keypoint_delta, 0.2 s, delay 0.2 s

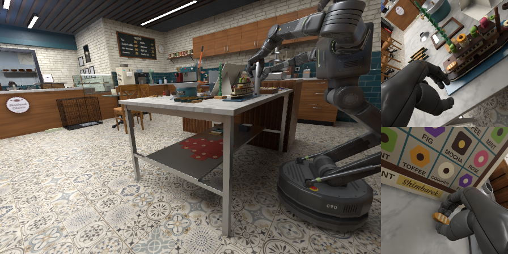R 745 119 1877, 0 100 0, -53 0 85, 18, tips 15 30 125, 24 63 125, 6 63 125, -10 40 66, -21 39 59. L 381 -17 1003, 0 100 1, 72 1 -69, 25, tips 15 -27 125, 24 -67 125, 6 -67 125, -10 -41 66, -22 -39 59. Base. Camera 934, -1 27 96, 100 4 0

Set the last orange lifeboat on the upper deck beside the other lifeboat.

R500500500491500515510499485t501506498i499496499m500496499l500500500 Lt500500500i500500500m500501500r500500500l500500500 B500500500
